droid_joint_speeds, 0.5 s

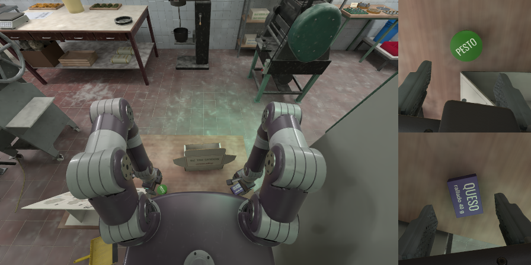R joints 12 31 54 114 -8 -17 59, 244 -217 94, -2 5 -100, 89 46 1, 73. L joints 12 25 53 118 0 -17 -112, 244 226 118, 1 0 -100, -98 19 -1, 82. Torso joints 886. Base. Head 0 54. Camera 15 0 912, 58 0 -81, 0 -100 0

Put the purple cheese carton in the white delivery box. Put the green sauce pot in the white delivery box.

[0.05, 0.22, 0.04, -0.23, 0.02, -0.02, -0.11, 0.22, 0.11, 0.34, 0.02, -0.26, -0.57, -0.04, 0.41, 0.13, 0.000, 0.000, 0.000, 0.000, 0.00, 0.00]
